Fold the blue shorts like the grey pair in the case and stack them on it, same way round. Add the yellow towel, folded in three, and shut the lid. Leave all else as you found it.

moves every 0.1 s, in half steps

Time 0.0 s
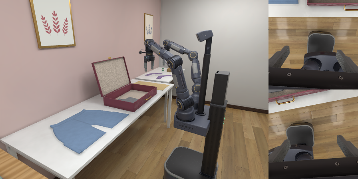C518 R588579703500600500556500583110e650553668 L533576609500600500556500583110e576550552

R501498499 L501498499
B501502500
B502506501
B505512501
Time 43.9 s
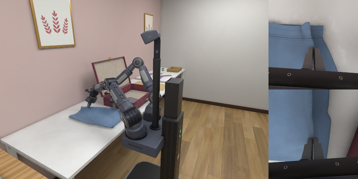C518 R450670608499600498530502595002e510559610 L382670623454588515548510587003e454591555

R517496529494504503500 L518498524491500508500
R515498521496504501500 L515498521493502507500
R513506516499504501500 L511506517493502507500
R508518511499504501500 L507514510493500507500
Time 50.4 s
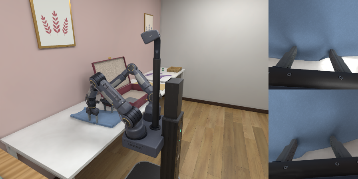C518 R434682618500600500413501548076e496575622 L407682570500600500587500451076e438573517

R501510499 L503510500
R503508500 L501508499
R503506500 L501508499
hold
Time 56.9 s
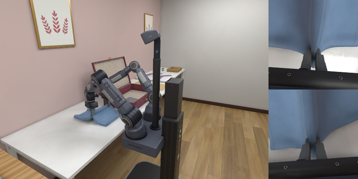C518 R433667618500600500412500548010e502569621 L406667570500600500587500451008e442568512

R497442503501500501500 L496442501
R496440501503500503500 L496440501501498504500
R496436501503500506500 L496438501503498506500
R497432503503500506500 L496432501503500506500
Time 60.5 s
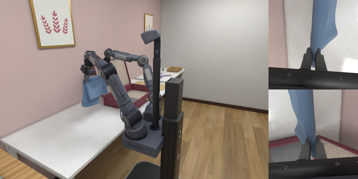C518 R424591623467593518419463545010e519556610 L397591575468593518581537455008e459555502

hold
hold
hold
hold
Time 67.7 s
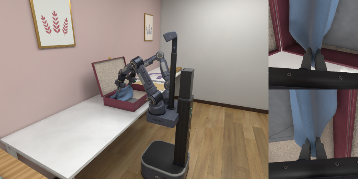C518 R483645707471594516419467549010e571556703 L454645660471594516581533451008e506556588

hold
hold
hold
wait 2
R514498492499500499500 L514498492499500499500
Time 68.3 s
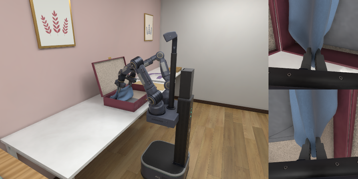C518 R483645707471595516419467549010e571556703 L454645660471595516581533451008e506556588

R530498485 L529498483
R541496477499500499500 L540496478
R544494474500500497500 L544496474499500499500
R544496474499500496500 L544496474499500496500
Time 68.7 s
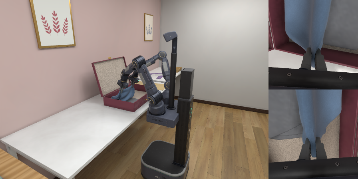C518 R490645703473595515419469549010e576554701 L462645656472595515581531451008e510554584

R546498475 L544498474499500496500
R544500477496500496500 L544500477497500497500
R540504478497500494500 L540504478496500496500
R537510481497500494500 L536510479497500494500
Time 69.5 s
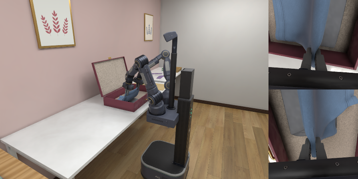C518 R506649694480597511417477550010e584552700 L477649647480597511583523450008e515552578

R523536489494500491500 L521536488494500491500
R520544489494500491500 L519544488496500490500
R519548490494500491500 L517548489496500490500
R514542492496500493500 L514542492494500491500
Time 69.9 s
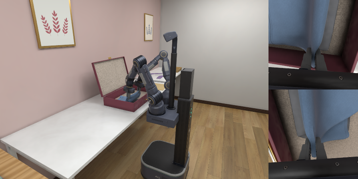C518 R510660691487599507415485551010e580553701 L482660644487599508585515449008e512553581

R513534493496500493500 L513534493496500493500
R507518496 L507520496
hold
hold
hold
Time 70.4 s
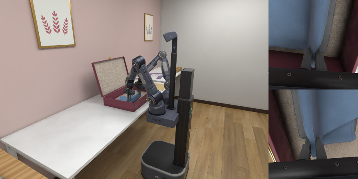C518 R511663691489599506415488551010e576554702 L483663644489599506585512449008e509554584

hold
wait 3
R501512499499500499500 L501510499499500499500
R503526497499500496500 L501524499496500496500
R503536497497500494500 L503536497496500493500
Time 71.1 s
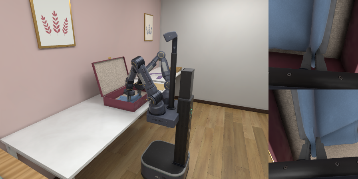C518 R512667691491599505415490551010e574555702 L483667644491600504585510449008e508555586

R503538497496500493500 L504538496497500494500
R504534496497500494500 L503534494497500494500
R504526496497500497500 L501526496
R503514497 L501516496497500497500
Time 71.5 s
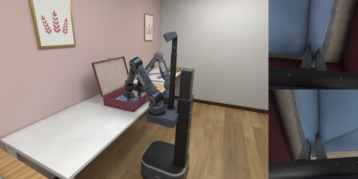C518 R512674690495600503415494552010e567558704 L483673643495600503586506449008e503557590

L503508497499500499500
hold
hold
R503502497500500497537 L503502497499500499540
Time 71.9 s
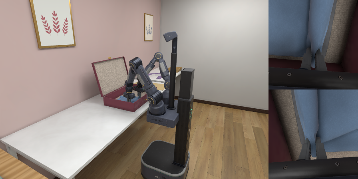C518 R512674690495600502415494552010e567558704 L483674643495600503586506449008e503558591

R506500497 L506500494
R509500494499500496500 L507500493499500499500
R511498495 L510500493497500497500
R511498495497500497500 L511498495
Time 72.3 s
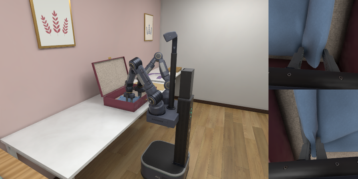C518 R513674689497600502414497552010e567558704 L484674642497600502586503449043e503558590

R510496496 L510494496499500499500
R507490496500500497500 L509488497500500497500
R507482496500502497500 L507482496500500497500
R506470494 L507470496499498499500
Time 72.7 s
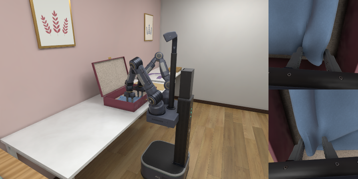C518 R515671688499600501415499552046e568558704 L486671641499600501586501449048e504557589

R507460496499502499500 L507460496499496499500
R507456496499504499500 L507456496499496499500
R507454496499506499500 L507454496499496499500
R509450497500510500500 L507450496500492500500
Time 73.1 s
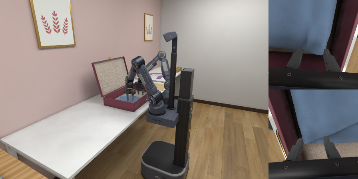C518 R516662688500600500417500555047e575555703 L487662641500600500588500452048e508555583

R510448499500514500500 L509448497500486500500
R513442502500522500500 L510442496500478500500
R515440504500528500500 L510440496500472500500
R515436507500532500500 L509436497500468500500
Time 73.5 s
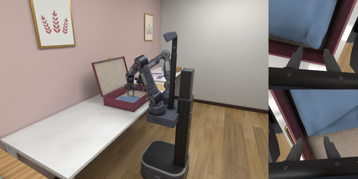C518 R519649688500600500427500569047e585552700 L489649640499600500595501468048e514552577

R517436509500532500500 L509438497500466500500
R517438509500534500500 L509438497500466500500
R515444507500532500500 L511444497499468499500
R513456504500526500500 L509454497499474499500
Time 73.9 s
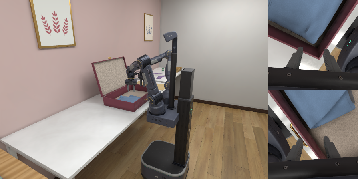C518 R522636690499600500446500584047e595551698 L491636640500600500600500492048e519551572

R510468504501518499500 L504468499500482500500
R506482503500510497500 L504482499500490500500
R503492500
hold
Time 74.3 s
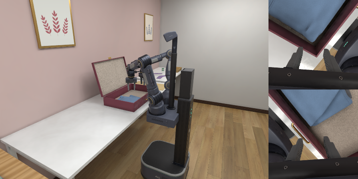C518 R523633691501600500452500588047e597551698 L491633640500600500600500498048e521551571

hold
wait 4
B500498500
B500494500
B500488500
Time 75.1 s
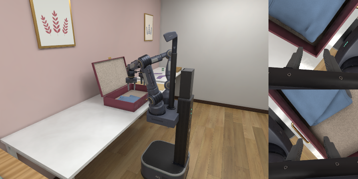C518 R523633692501600500451500587047e597551699 L492633640500600500600500498048e521551572

B500481500
B500474500
B500467500
B500461500
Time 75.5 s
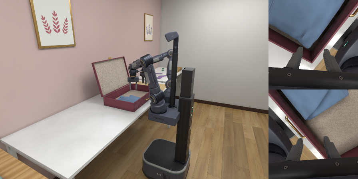C518 R527633699501600500452500587047e603551708 L496633648500600500600500498048e526551581

B500457501
B500451501
B500446500
B500442500
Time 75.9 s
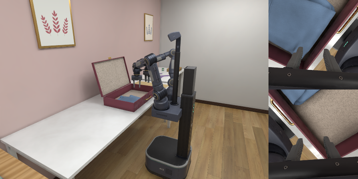C518 R537633716501600500451500587047e613551726 L506633665500600500600500498048e537551600

B500439500
B500433500
B500432500
B500430501
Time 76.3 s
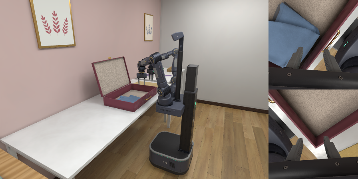C518 R552633744501600500451500587047e626551751 L521633693500600500600500498048e550551624

B500428501
B500426501
B500426500
B500426500
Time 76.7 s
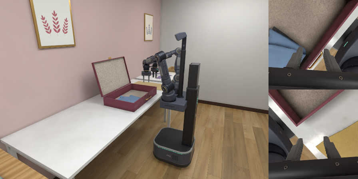C518 R565633767501600500451500587047e641551778 L534633716500600500600500499048e565551651

B500426500
B500430500
B500430501
B500435501
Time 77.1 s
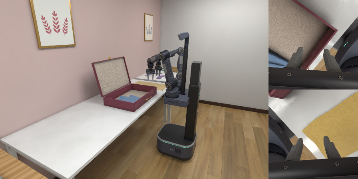C518 R582633798501600500451500587047e656551805 L551633747500600500600500499048e580551678

B500437500
B500440500
B500446500
B500449501
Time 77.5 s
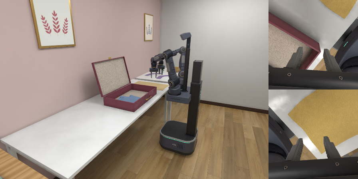C518 R595633820501600500451500587047e669551828 L563633769500600500600500499048e593551701

B500455500
B500460500
B500468500
B500473501
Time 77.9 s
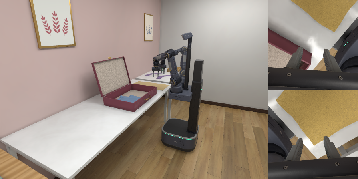C518 R603633836500600500451500587047e677551843 L572633785500600500600500499048e601551716

B500479500
B500487500
B500493500
hold
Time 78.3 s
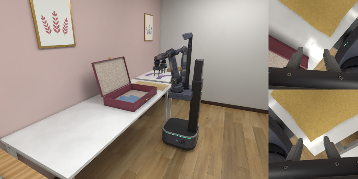C518 R606633841501600500451500587047e680551849 L575633790500600500600500499048e605551721

hold
R501500499500502500490 L501500499500498500490
R508508500501508501500 L508508500501492501500
R514518503501516501500 L516518502501484501500
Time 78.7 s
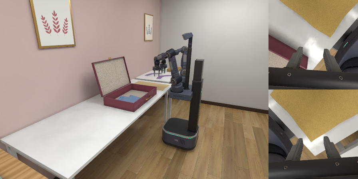C518 R606634841500600500453500588047e680551849 L575634790500600500600500501048e605551722

R520524503500522503500 L521524502501476501500
R521526505500526503500 L524528505501470501500
R524530505503530503500 L525530506503466503500
R525532506503532503500 L527532507503466503500
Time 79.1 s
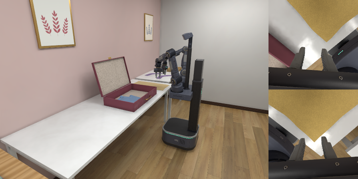C518 R611640842499600501471499596037e683551848 L580640791498600501597502523038e605550723

R525534506501534504500 L530534505503464503500
R527538505500536506500 L531538506503462503500
R527538505501534504500 L530538505504464501500
R528538506501534504500 L530540505506464503500
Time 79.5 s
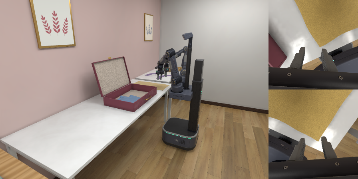C518 R616648844496600503496497600037e686551848 L586648793496600502588503548038e605550726

R527538505500534506500 L528538503506464503500
R525538503499532504500 L527536502504466501500
R521538502500528503500 L524536502504470501500
R520536500501524504500 L521536502503474503500
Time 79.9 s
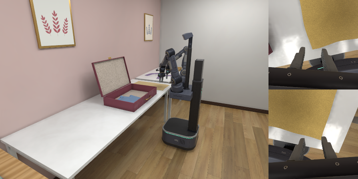C518 R621657845494600504520498598037e687551848 L591657794493600504573502568038e604550730

R518536499501522504500 L520536500503476503500
R516536499500522506500 L518538499504478501500
R516540499500520506500 L516540499506480503500
R516540499501518504500 L516540499506482503500
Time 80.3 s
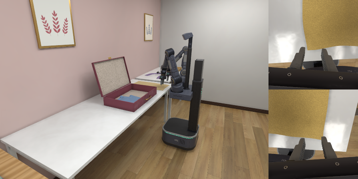C518 R624665845491599505536499593037e685551848 L595665794490599505560502580038e604550737

R514538497501518504500 L516538499504484501500
R511534497500516506500 L514534497504484501500
R511528497500512503500 L511528497503486503500
R509520497500510503500 L509520497503490503500
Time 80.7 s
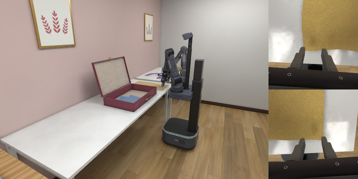C518 R627673845489599507546499589037e679551850 L598673794488599506550500586038e606551745

R504510499 L506512497
hold
R501500499
hold
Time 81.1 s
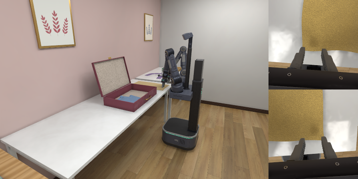C518 R627675845488599507549500587037e677552850 L598675794487599507549500587038e606551747

hold
hold
hold
R499510499499500496500 L499510501499500496500
R497522500497500494500 L496522501497500494500
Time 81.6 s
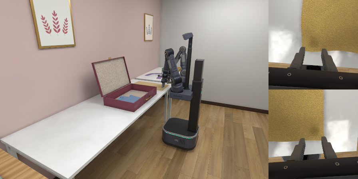C518 R627675845489599506549500587037e675552851 L598675794488599506549500587038e605551748

R496528501497500494500 L493530501497500494500
R499528501497500494500 L497528500497500494500
R500522500 L500522500
R500516500499500499500 L501516499499500499500
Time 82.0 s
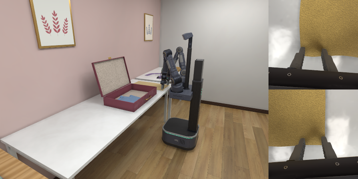C518 R626682845493600504548500587037e665554853 L597682794492600504549500587038e602554755

R501512499499500499500 L501512499499500499500
R501510499 L500510500499500499500
R501508499 L501508499
R501504499 L501506499
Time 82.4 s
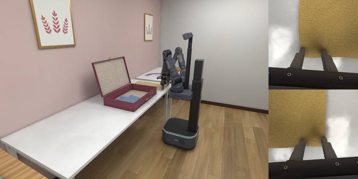C518 R626684846494600504548500587037e662554854 L597684794493600503549500587038e601555758

R501504499499500499500
hold
hold
hold
R497504491500500500490 L504504504500500500490
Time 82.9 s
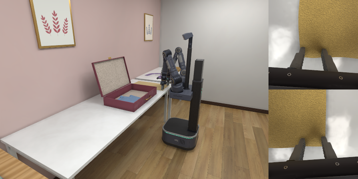C518 R626684846494600503548500587037e662555854 L597684794493600503549500587038e601555758

R495504486500500500490 L507504510500500500490
R496504487500500500490 L507504510500500500490
hold
R501504499500500500492
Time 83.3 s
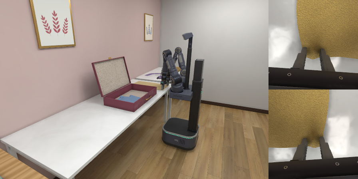C518 R625684844494600503549500587028e661555853 L598684796493600504549500587028e601555759

L501504496500500500492
hold
hold
R501504496500500500490 L503504500499500499490
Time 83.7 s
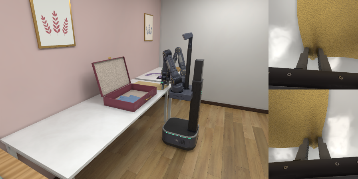C518 R625684844494600503548500587020e661555853 L598684796493600504549500587020e601555759

R499504493500500500490 L506504503499500499490
R499504493501500499494 L504504504499500501495
R497504491500500500495 L506504506500500500495
R499504493500500500495 L504504504500500500495
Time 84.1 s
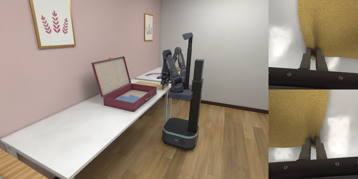C518 R625684843494600504548500587011e660555853 L599684797494600503548500588010e601556760

hold
hold
hold
hold
R501504499500500500490 L501504499500500500490
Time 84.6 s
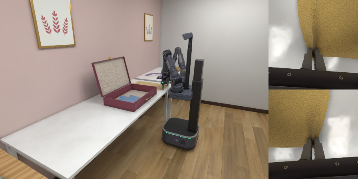C518 R624684842494600504548500588005e659555853 L599684798494600503548501588005e601556760

hold
hold
R500490500 L500490500
R496476501 L496476501
